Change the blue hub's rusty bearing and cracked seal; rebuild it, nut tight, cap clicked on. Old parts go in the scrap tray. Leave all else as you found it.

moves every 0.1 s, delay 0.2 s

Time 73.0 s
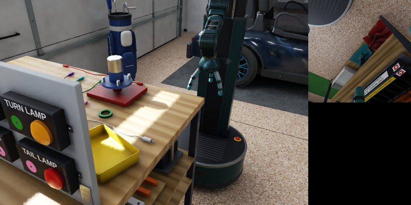C529 R562627519500600500458500409148t500416653i573542653m427542653e575543560

hold
R498499500499498502500t500506500i495497500m505497500
R494497499497496504500t500512500i490494500m510494500
R488494498495493506500t500511500i490494500m510494500
R483491497493489508500t500508500i491495500m509495500
R475487500493487510500t500506500i491495500m509495500
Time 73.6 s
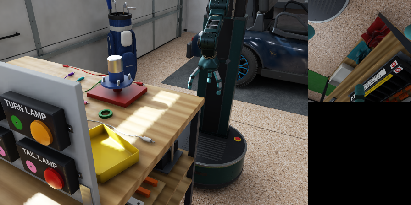C529 R560627518496600497462496408133t500425653i565537653m435537653e576543561

R467483506494487511500t500505500i491495500m509495500
R462481512496487510500t500506500i491495500m509495500
R459480518498487509500t500507500i491495500m509495500
R458479521500488508500t500508500i490494500m510494500
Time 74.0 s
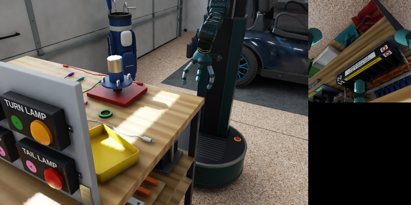C529 R548620519484598486481483403111t500433653i554531653m446531653e578545568

R458477521502488508500t500508500i490494500m510494500
R459475518503488508500t500508500i496498500m504498500
R458472514503487507500t500508500i496498500m504498500
R458471511503487506500t500508500i497498500m503498500
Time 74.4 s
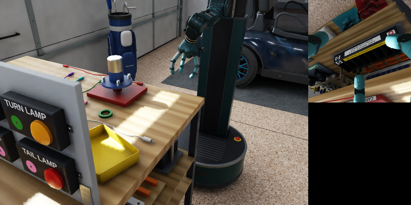C529 R530611528477596482502482402087t500443653i543525653m458525653e580545575

R458470508503487507500t500500499i498499499m502499499
R459469506504487507500t500514498i480488495m520488495
R459468505504487507500t500503500i499500500m501500500
R460468506504487507500t500510498i491495498m509495498
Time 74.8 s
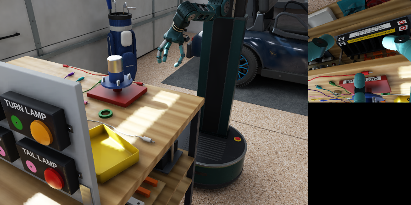C529 R512598532472594481522487403077t500450652i539522652m461522652e578545574

R461468506505488508500t500497501i509505502m491505502
R461467507506488508500i507504501m493504501
R462466509507488508500t500496501
R463466510508489509500
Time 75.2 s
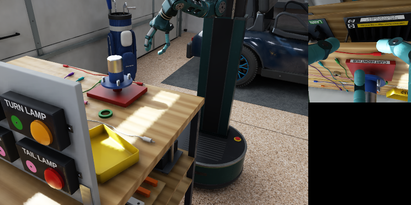C529 R497586534467592481538495408060t500459651i532518651m468518651e573544571

R464466511509490510500
R464467510508490510500
R465469508507490511500
R470475504506492510500
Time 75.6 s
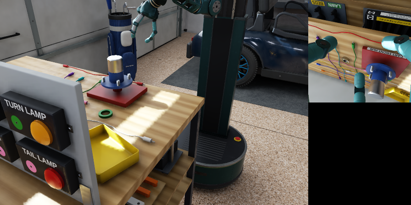C529 R479570539457589486554513417074t500455653i539523652m461523652e566543568

R478483500504494508500
R487491498502496505500
R495496498
R500499499
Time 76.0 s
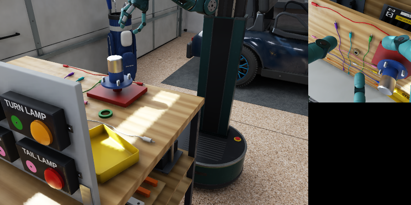C529 R467560541448584487561526425074t500455653i539523652m461523652e561542566

hold
hold
hold
B501500499
B509500492
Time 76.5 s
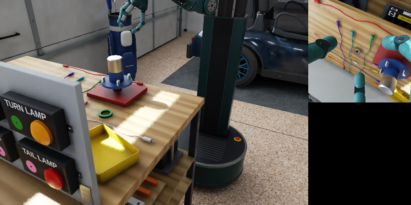C529 R467560541447584487561527426074t500455653i539523652m461523652e561542566

B522500480
R499501499 B536499466
B547498454
R496503496 B557497446
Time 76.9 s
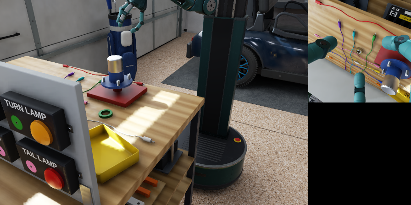C529 R465559541446584488559527424074t500455653i539523652m461523652e558542563

B561497444
B562497444
B559497446
B552497452
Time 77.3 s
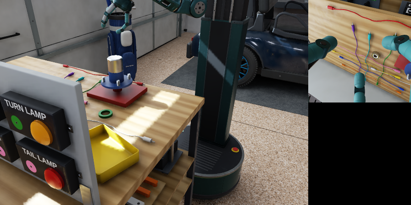C529 R446560539446584497547527416074t500455653i539523652m461523652e543542548

B541498462
B528499474
B514499488
R503498501
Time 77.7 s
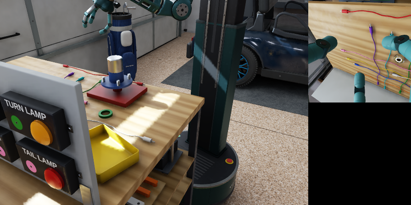C529 R430560541446584504536527411074t500455653i539523652m461523652e526542536

hold
hold
R500500500
hold
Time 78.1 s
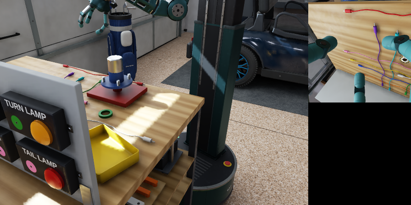C529 R426560542446584506533527410074t500455653i539523652m461523652e523542534

hold
hold
hold
R506500494501497498500 B500500500
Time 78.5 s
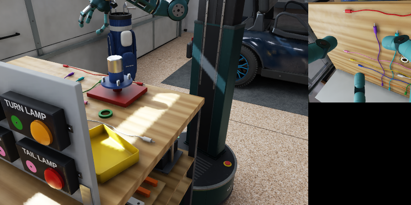C529 R426560542446584506533527410074t500455653i539523652m461523652e523542534

R509501484502493496500
R513501475503489494500
R516501470503486493500
R519502467503484492500
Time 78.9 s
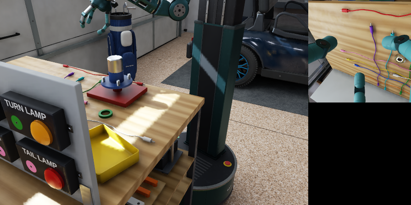C529 R428560539448585504538527412074t500455653i539523652m461523652e524542534

R520502467503484491500
R520502467504485491500
R519502467504485491500
R519502466503484492500
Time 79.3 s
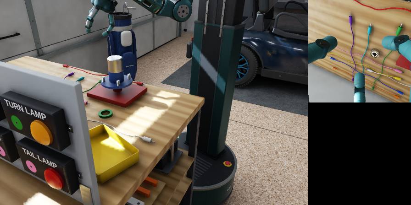C529 R436561525458591498559526424074t500455653i539523652m461523652e527542532

R519502466503484492500
R519503467503484491500
R519502467503484491500
R519502467503485491500
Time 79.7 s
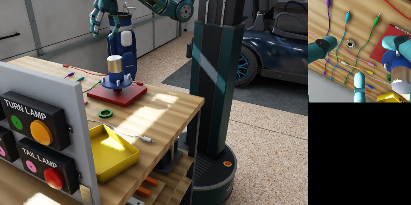C529 R443562513468595496575523438074t500455653i539523652m461523652e528542529

R519502466504485491500
R519502466504484491500
R519502466503484492500
R518502468503485492500
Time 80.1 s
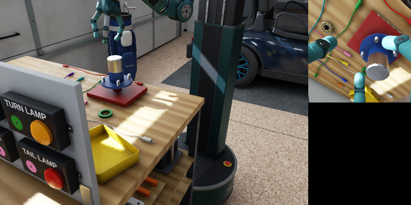C529 R452563498482598495590515458074t500455653i539523652m461523652e526541524

R517502470503487492500
R513501476502490494500
R509501484501493496500
R505501492500496497500
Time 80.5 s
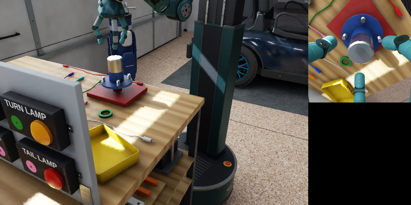C529 R461564483496600499598504482074t500455653i539523652m461523652e524540518

hold
R500499500500500500500
hold
hold
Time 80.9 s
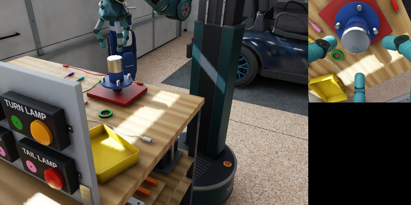C529 R464565478500600500599500489074t500455653i539523652m461523652e523539516

R496506499t500502500i498499500m502499500
R494512498t500507499i491495499m509495499
R496519499t500502500i498499500m502499500
R498524500
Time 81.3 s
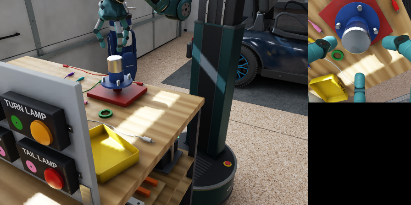C529 R463565478500600500599500489073t500455653i539522652m461522652e523539516

R500527500
R501526500
R501521500
R500515500t500503500i498499500m502499500
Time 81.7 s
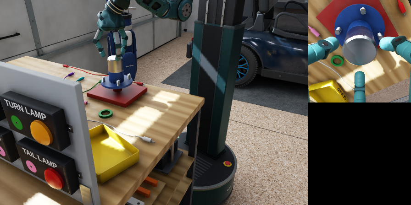C529 R462575478500600500599500489068t500458652i536521652m464521652e525540518

R499508500t500508500i493496500m507496500
R499503500t500505499i494496499m506496499
R500501500t500521493i473485489m527485489
Rt500504500i500500501m502499500
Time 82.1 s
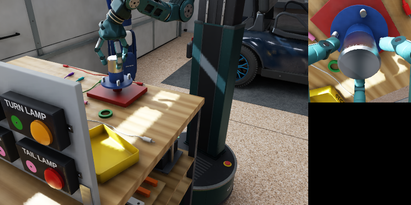C529 R462581478500600500599500489062t500461653i534520652m466520652e526540519

Rt500512497i485491495m515491495
Rt500531487i463478478m536479479
Rt500545472i448470455m551471456
R500499500t500544473i450471457m549472458
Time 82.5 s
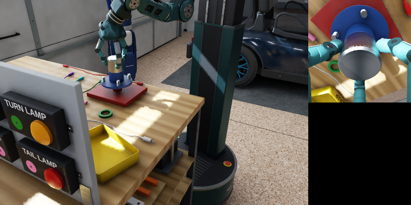C529 R462582478500600500599500489054t500465652i531518652m470517652e526540520

R500498501t500541476i452472461m547473462
R500495501t500539478i453473464m545474465
R500493501t500538479i454473465m544475466
R500489500i455474466m544475467
R500485500
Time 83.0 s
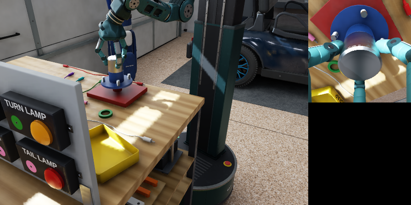C529 R462582478501600500599499489050t500467651i529517652m472516651e526540520

R501488501t500537480i455474467m543475468
R501491500
R500495499
hold
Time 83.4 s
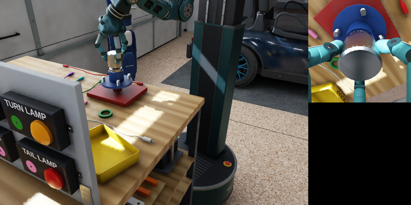C529 R462576478500600500599500489050t500467651i530517652m472516651e526540519

hold
R500499501
R500497501
R500489500
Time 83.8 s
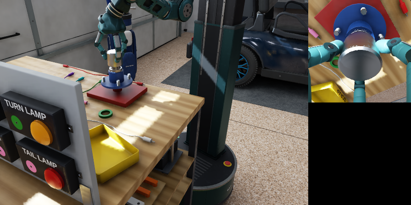C529 R462576478500600500599500489050t500467651i530517652m472516651e525540519

R500480499
R503477494500498500500
R507480488500496500500
R514491477500493500500
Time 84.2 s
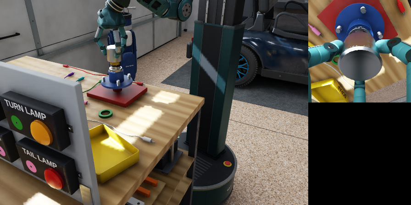C529 R462570478500600500599500489050t500467651i530517652m472516651e524539518

R520503467500491500500
R524513461500489500500
R524519459500489500500
R524523460500489500500
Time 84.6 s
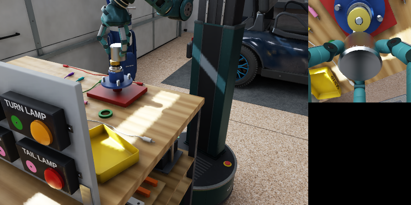C529 R469568467500600500600500500050t500467651i530517652m472516651e525538513

R523525462500489500500
R522528464499490500500
R521530465499490500500
R520533467499490500500
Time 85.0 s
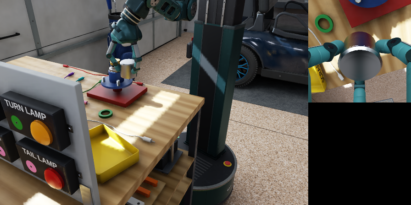C529 R477577452500600501599500515050t500467651i530517652m472516651e528537508

R518536469499491500500
R515539474499493500500
R512540481499495500500
R506534490499497500500
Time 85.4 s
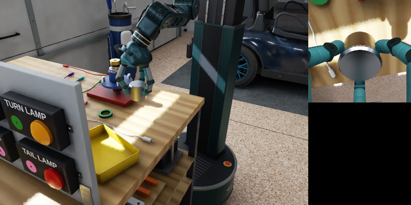C529 R487593436500600500595500530050t500467651i530517652m472516651e530535503

R502527496
R500518499
R500512501t500529487i464478478m535481479
R500505501500500500500t500510497i486492496m513493496
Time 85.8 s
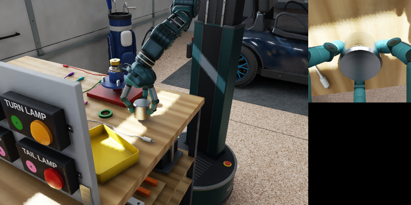C529 R489607432500600500594500533050t500467651i530517652m472516651e530533498

R499501500t500499500i500500501m500500501
Rt500499500i501500500m499500500
Rt500499500i501501500m499501500
Rt500499499i501501499m499501499
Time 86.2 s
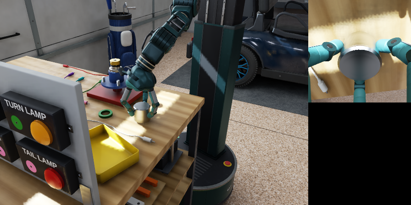C529 R489608432500600500594500533054t500464652i531518653m471517652e530532497

Rt500495500i504503500m494503500
Rt500493500i506503500m493504500
Rt500495501i504502500
Rt500498501i502501500
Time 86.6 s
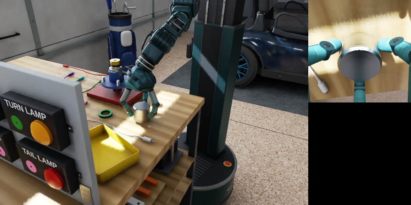C529 R489609432500600500594500533061t500460651i534520652m467519652e530532497

R500493500
R500482500
R500474501
R499472503500501500500
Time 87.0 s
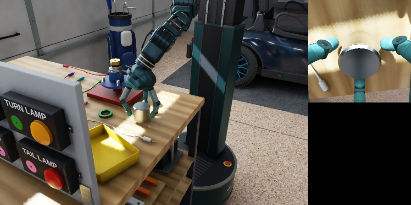C529 R489607432500600500594500533069t500457652i537521652m463521652e530532497

R494472511500503500500t500505500i496498500m504498501
R487473521500506500500
R481474531500509499500t500505500i496498500m504498500
R477475537500510499500t500505500i496498500m505497500
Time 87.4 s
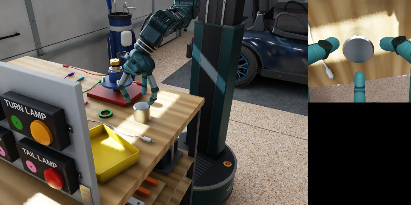C529 R487595435499600499595501531065t500460653i535520652m464521652e531534501

R476476541501511500500t500504500i496498500
R476477542501512500500t500505499i494496499m507496499
R475478541501512500500t500517495i480488493m520488492
R475479541501512500500t500503499i497498499m504498499
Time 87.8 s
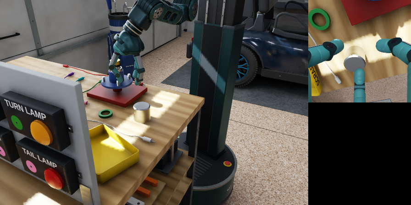C529 R479585449500600499598500518055t500465652i531518652m469518653e530538509

R475480541501512500500t500495502i505503502m494503502
R476481540501511500500
R480484533500509500500
R486489524500507500500
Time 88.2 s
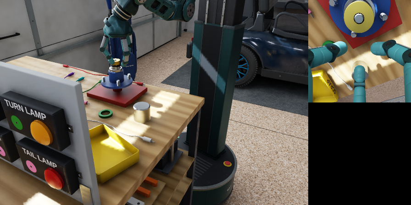C529 R467575469500600499600500498044t500469652i526515651m474515652e527539515

R491494515501504500500
R496497506
hold
hold
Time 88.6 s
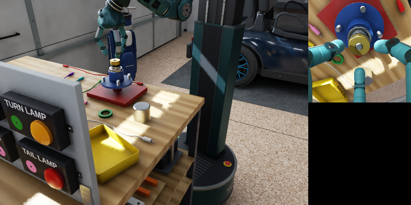C529 R462571478500600500599500489050t500467653i529517652m471517652e524539518

hold
hold
R500509500
R500518500
R500520501
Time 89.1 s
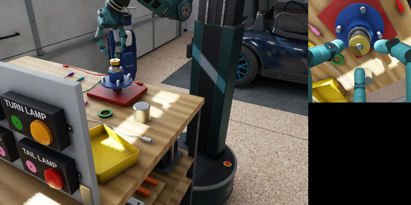C529 R462571478500600500599500490050t500467653i529517652m471517652e524539517

R500516501t500504500i498499500m502499500
R500510500t500506500i493496500m507496500
Rt500506500i491495500m509495500
Rt500506500i496498500m504497500
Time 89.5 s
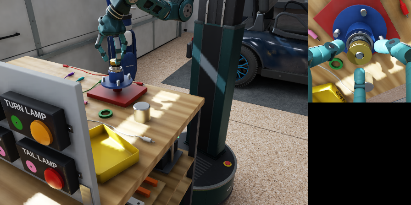C529 R462578478500600500599500490049t500467653i528516652m471517652e526540519

R500500500t500503500i499499500
Rt500508497i491495496m509495496
Rt500514493i481489490m519489490
Rt500519491i476486486m524486486
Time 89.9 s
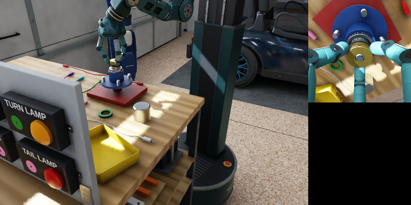C529 R462579478500600500599500490036t500474653i523513653m477513653e526540519

R500499500
R500497500i477487488m523487488
R500491500
R500486499i478488488
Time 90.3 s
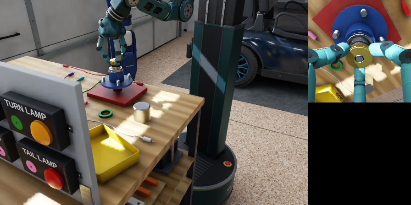C529 R462579478500600500599500490033t500475652i521512651m479512651e526540519

R502483496
R507484492500498500500
R516490481500494500500
R525498470500490500500
